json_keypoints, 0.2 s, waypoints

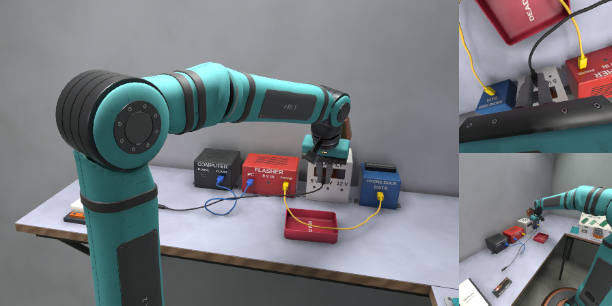R 639 -154 103, 32 4 -95, -9 100 1, 10. Camera -344 -370 543, 83 42 -36, 45 -89 0
{"arm": {"points": [600.5, -158.6, 216.4, 640.1, -169.3, 102.6, 637.3, -139.1, 102.8]}}

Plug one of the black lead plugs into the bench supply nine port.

{"arm": {"points": [618.0, -174.0, 171.8, 658.0, -175.4, 58.2, 653.7, -155.8, 58.2]}}
